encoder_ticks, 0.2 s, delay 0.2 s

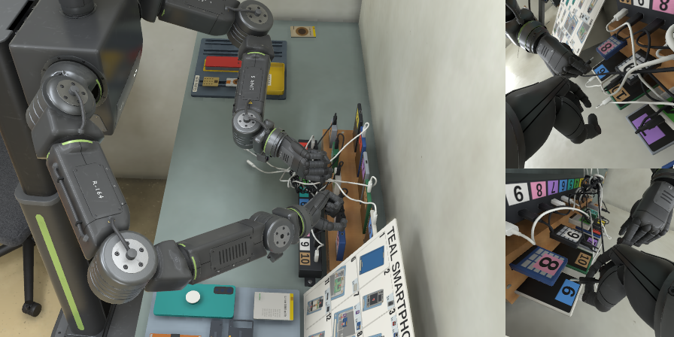R joints 54 57 -79 99 -139 0 133, 603 -174 159, 92 7 -38, -6 100 6, 0, tips 11 30 91, 16 45 92, 6 38 52, -8 36 46, -19 35 42. L joints 70 18 -104 102 -24 -65 18, 568 -57 195, 96 23 -14, -23 97 0, 6, tips 14 -26 90, 15 -53 92, 5 -37 62, -9 -34 55, -18 -32 50. Torso joints 791. Base. Camera 492 -991 1109, -7 70 -71, 99 11 0
2667,2699,1148,3175,466,2046,3564,0,11,30,91,16,45,92,6,38,52,-8,36,46,-19,35,42,2841,2251,861,3212,1778,1303,2255,6,14,-26,90,15,-53,92,5,-37,62,-9,-34,55,-18,-32,50,791,0,0,2048

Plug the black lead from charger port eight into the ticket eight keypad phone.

2649,2687,1147,3141,499,1970,3582,0,16,40,86,18,35,86,6,38,52,-9,36,47,-18,35,43,2841,2251,861,3212,1777,1303,2255,6,14,-26,90,15,-53,91,5,-37,62,-9,-34,55,-18,-33,49,791,0,0,2048
